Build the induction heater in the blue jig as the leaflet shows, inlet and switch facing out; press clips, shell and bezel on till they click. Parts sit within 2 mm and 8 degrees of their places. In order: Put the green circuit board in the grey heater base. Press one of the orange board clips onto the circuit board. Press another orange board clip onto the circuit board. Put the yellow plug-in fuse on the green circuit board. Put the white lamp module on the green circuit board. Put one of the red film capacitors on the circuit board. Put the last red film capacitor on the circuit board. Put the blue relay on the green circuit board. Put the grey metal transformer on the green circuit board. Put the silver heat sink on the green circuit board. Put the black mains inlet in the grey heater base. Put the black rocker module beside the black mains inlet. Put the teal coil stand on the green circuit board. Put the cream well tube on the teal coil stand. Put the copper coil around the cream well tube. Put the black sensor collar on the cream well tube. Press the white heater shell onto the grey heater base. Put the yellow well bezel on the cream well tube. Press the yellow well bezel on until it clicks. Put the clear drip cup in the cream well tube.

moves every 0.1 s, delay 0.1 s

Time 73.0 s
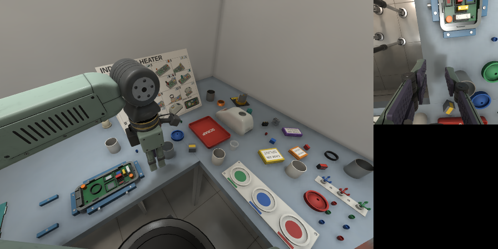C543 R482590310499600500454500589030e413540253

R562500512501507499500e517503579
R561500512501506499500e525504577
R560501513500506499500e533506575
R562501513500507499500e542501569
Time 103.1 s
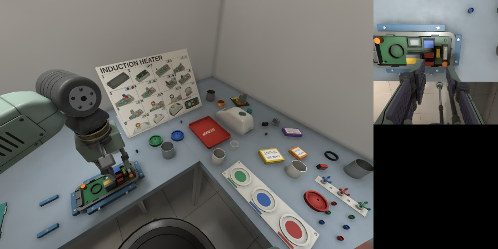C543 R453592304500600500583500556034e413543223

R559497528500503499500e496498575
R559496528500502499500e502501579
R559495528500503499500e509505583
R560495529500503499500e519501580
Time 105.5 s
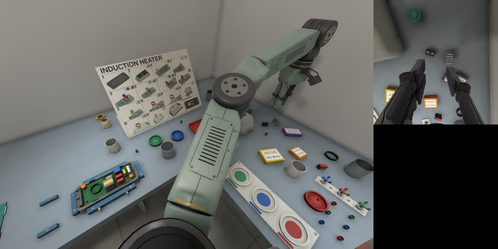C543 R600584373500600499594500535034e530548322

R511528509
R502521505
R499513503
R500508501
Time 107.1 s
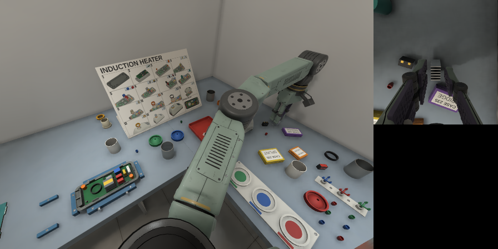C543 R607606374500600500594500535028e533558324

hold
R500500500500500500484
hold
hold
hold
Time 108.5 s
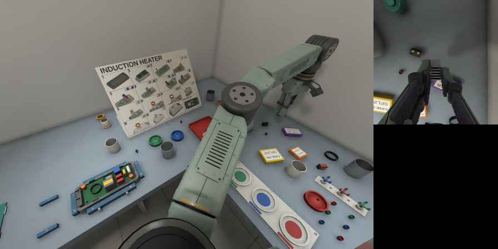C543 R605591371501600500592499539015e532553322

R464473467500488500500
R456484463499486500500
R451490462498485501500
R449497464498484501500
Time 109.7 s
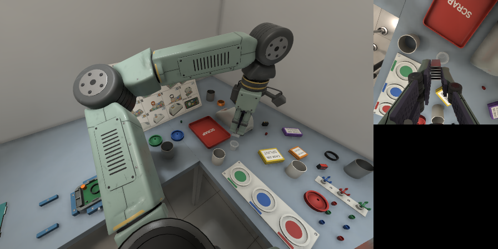C543 R540581332501600501543499590015e456540317

R438502480499480501500e445506461
R439502482499480501500e449505455
R439503484499480501500e452502447
R438503484499480500500e455506443
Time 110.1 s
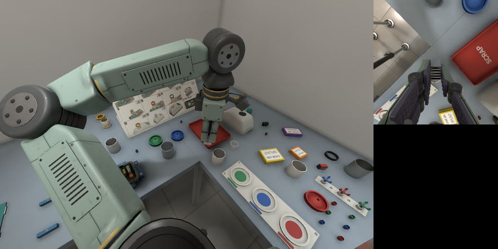C543 R514582324501600501514499599015e433543301

R438502485499481500500
R437503485499481501500e465514440
R437503485499481501500e473503430
R438502485500482501500e479504430
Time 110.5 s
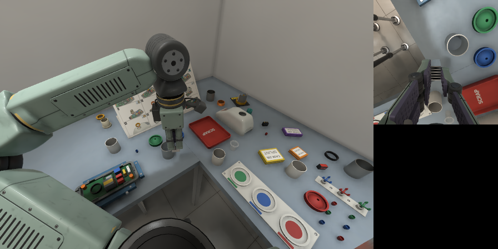C543 R484583317501600500482500598015e412547268

R438502485500483500500e487504431
R438503485500483500500e496497428
R439502484500484501500e501498435
R441504482500486501500e505501443
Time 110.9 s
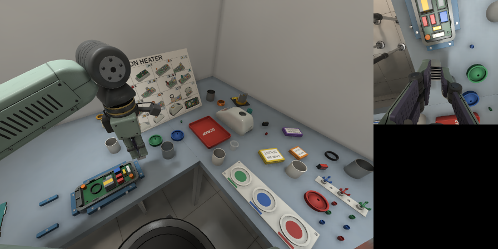C543 R461584312501600500461500592015e409548244

R442508482499487500500e508501447
R450515484500489500500e506509459
R464521487500493501500e505509470
R479524492e507499479
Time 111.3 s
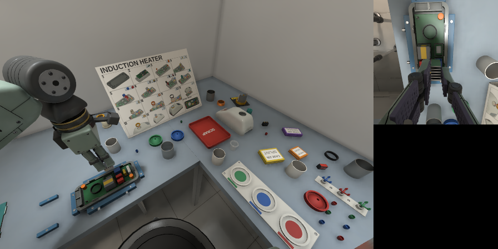C543 R438589304501600500445500584015e411550222

R493521497500499501500e505496489
R499515500
R500509500
R500504500
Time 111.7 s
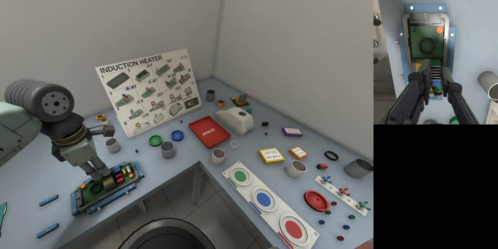C543 R434597303500600500444500583015e413551216

hold
hold
R501501502
R502502504
R502503503
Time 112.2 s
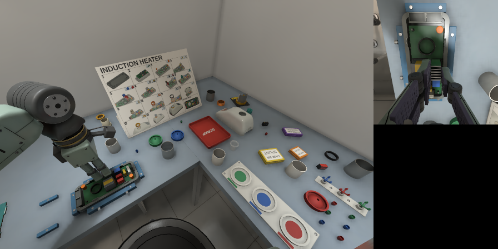C543 R434598303500600500444500583015e412551217

R501503501
R500503499
R500504499
R500504500
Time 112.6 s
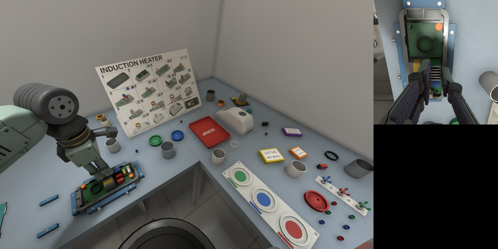C543 R435599304500600500444500583015e412552217

R500503500
R500502500
hold
hold
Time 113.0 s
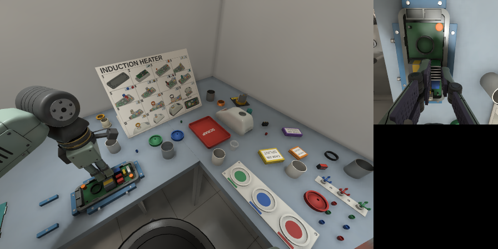C543 R435600304500600500444500583015e412552217

R500501500500500500510
R500501500500500500506
hold
hold
hold
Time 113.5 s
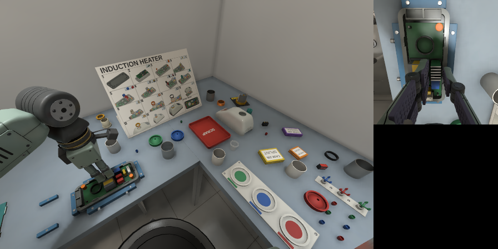C543 R435601304500600500444500583022e412552217

hold
R500493500
R503485502
R519479508500501500500
R537479516
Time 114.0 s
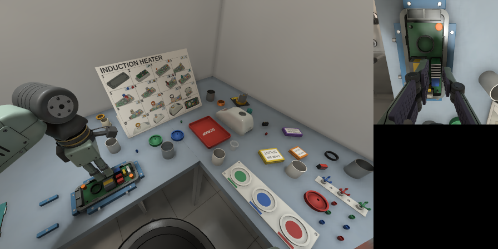C543 R435597304500600500444500583022e412551218

R551486522500503500500
R556493523500505500500e497486550
R560496524500506500500e497492560
R559497524500506499500e500497565
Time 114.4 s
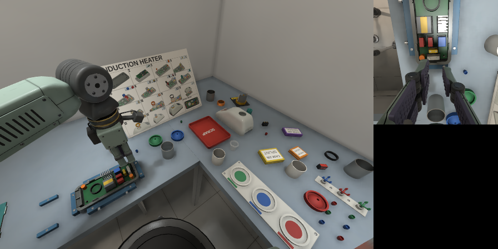C543 R458591314499600500448500586022e412542241

R560496525500507499500e505498569
R560494525500507499500e511500572
R560494525500507499500e519499572
R559495525501507499500e525502570
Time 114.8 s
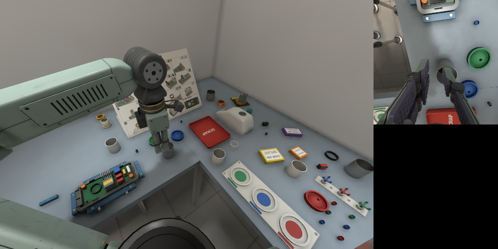C543 R481589323500600500456500590022e414541264

R559495525501508499500e531503567
R560495525501508499500e538497560
R560494526501508500500e543503559
R559494525501508500500e547506555
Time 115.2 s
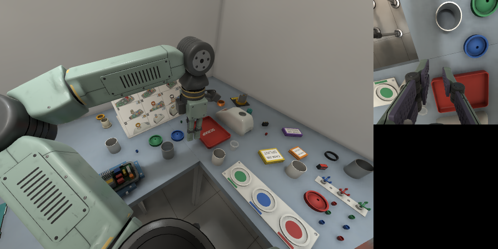C543 R507587333500600500467500594022e428540293

R560495526500508499500
R559495526500508499500
R559495527501508499500
R557495527501507499500
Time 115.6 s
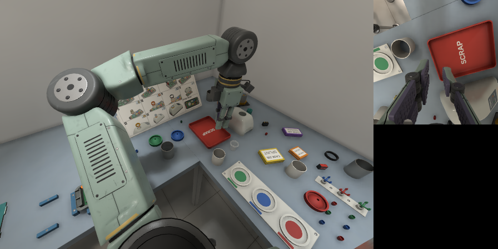C543 R533584344500600499478501598022e451540314

R559494528501507499500
R559495528501507499500
R557498529501507500500
R557502530501506500500
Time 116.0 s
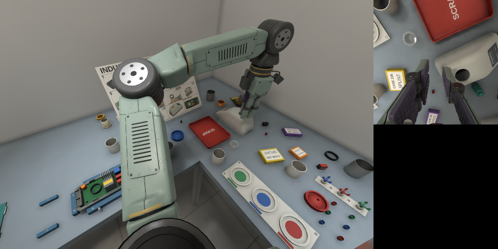C543 R562581357500600499490501600022e484540326

R556509529501506499500
R551515528502505499500
R539523523502504499500
R526529516501503499500
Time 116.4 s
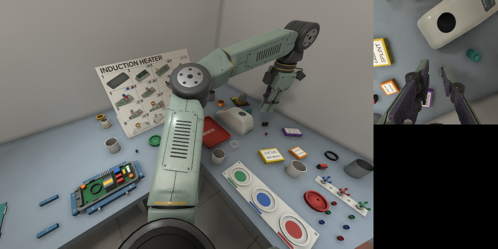C543 R583585367500600499498501600022e506544327

R512526509
R503519505
R499512502
R499508501501500500500
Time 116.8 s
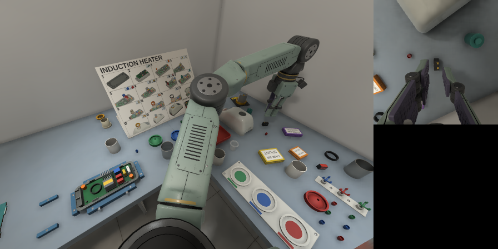C543 R591595371500600499500501600022e513550328

R499504501
hold
hold
hold
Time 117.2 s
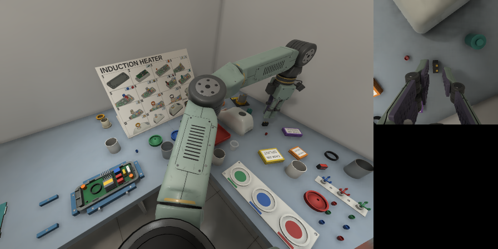C543 R591597372500600500501500600022e513551329

R504510500500498500500
R507520500500497500500
R508525499500497500500
R507522499500497500500
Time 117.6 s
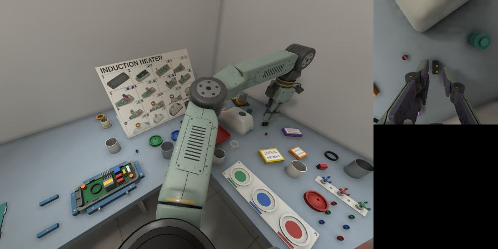C543 R592603372500600500498500600022e514554329

R504516499
R501509500
hold
hold
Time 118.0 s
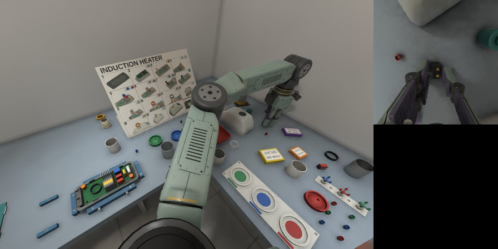C543 R594608371500600500495500600022e514556330

hold
R501500500500500500487
hold
R500500500
hold
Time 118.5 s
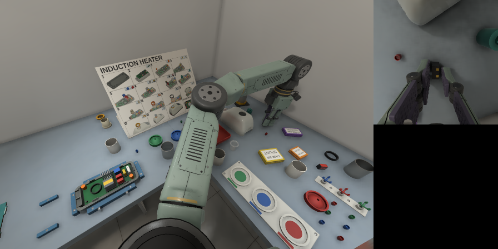C543 R594609372500600500495500600016e514556330

hold
hold
hold
hold
R500489500
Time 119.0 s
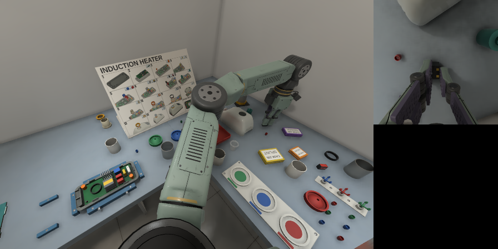C543 R594609372500600500495500600011e514556330

R500477500
R500472500
R499471500
R492459497
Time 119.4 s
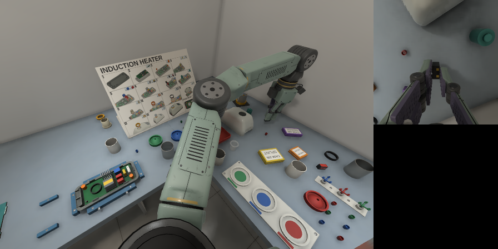C543 R594599372500600500495500600011e515553329

R483448493
R468451487500501500500
R455464482500503500500
R445478479500506500500
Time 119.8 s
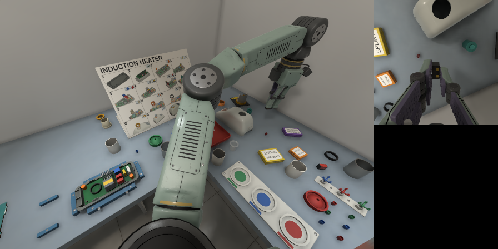C543 R584580368500600500497500600011e509543326

R441488477499508500500
R441497476499509501500
R441503475499510501500
R440506474499511500500
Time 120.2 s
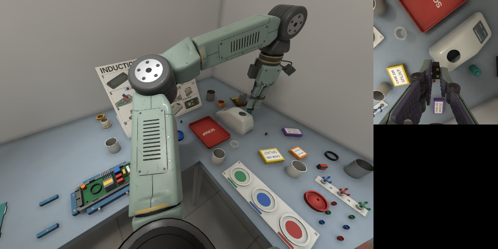C543 R559575357500600501509499600011e481538324

R439507473499511500500
R441508473498511501500
R440508473498512501500
R441507474499512500500
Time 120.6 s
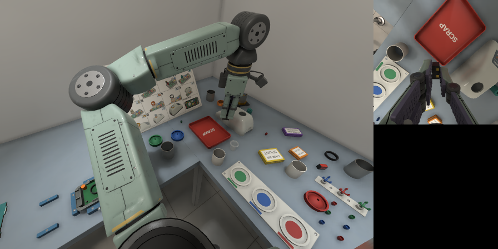C543 R533578346500600501525499597011e454541316

R441507473499512500500e448514465
R440508472499512501500e450509457
R440507472499512501500e454504449
R441507472499512501500e457506444
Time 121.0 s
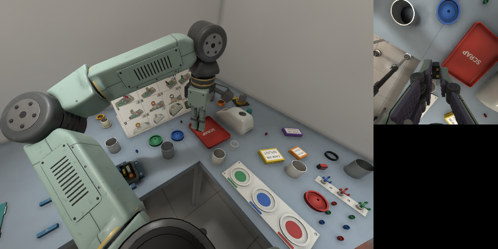C543 R508581334500600501542499591011e431547301

R441507472499512500500e461504436
R443507473499512500500e469500432
R443507472499512501500e475499427
R441507471499512501500e481502425
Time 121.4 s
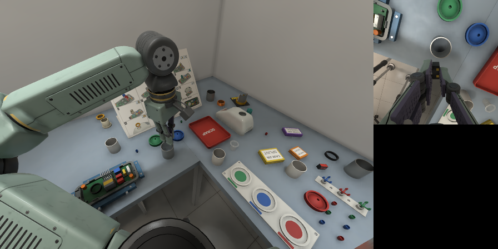C543 R482583322500600501557499582011e414548274

R443506472499511500500e489504428
R441507472499510500500e496503426
R441506472499510500500e503501428
R441505472499510501500e510498434
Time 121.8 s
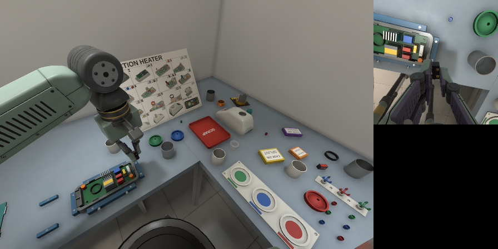C543 R457586310501600500570499572011e408550241

R442504473500509501500e515497440
R441505472500508500500e516501447
R442507472500508500500e518500454
R450513476500507501500e513506467
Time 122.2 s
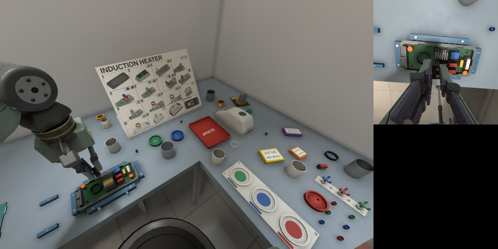C543 R432588298501600500579499562011e414550214

R460520481500505501500e506515479
R478524490500503501500e501516489
R493523498
R499517501
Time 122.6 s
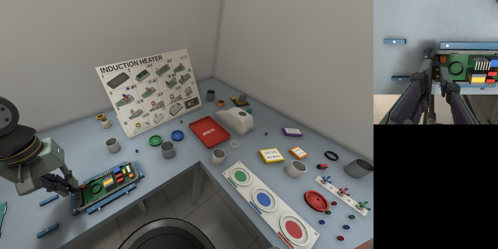C543 R418597291501600500583499556011e417555203

R500510501
hold
hold
R500500500
hold
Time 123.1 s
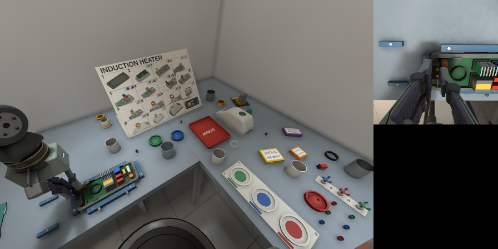C543 R418600291500600500583500556011e417558203

hold
R499501498
R499502497
R499502498
R500503499
R500504500
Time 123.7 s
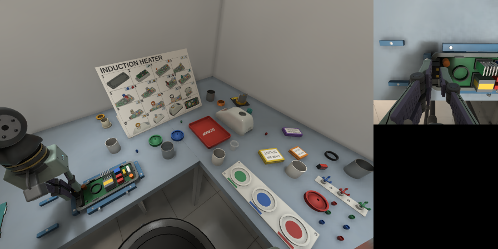C543 R417601290500600500583500556011e417558202

R500505500
R500505500
R500506500
hold
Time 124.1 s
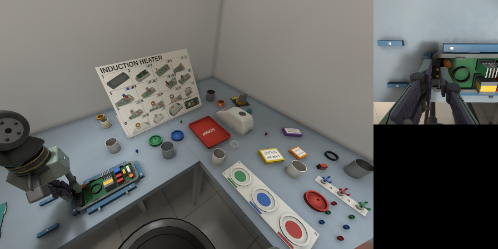C543 R417603290500600500583500556011e417559202

hold
R500501500499500500506
hold
hold
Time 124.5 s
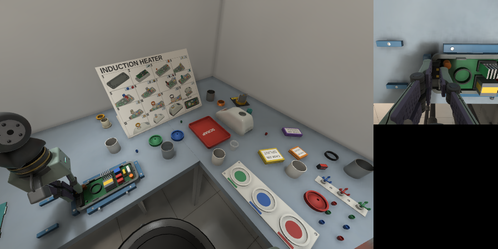C543 R417603290500600500583500556012e417560202

hold
hold
hold
R500487501500500500507
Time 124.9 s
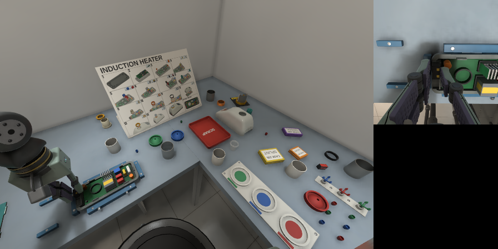C543 R417604290500600500583500556017e417559202

R504474502
R522471506
R542476511500499500500e501475514
R555484515500496500500e500473519
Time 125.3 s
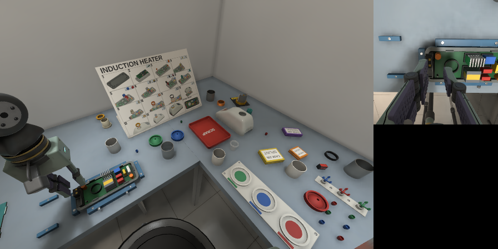C543 R424594292500600500583500556025e417555204

R560493516500494500500e500473523
R563497516500493499500
R562499515500492499500e493484538
R562499515500492499500e486495549
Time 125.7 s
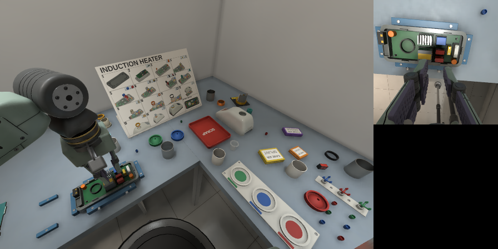C543 R450590299499600500577501564025e417542214

R561500514501492499500e486501558
R564499514501491499500e488503569
R565499513500491499500e495500576
R562499512500491499500e504501581
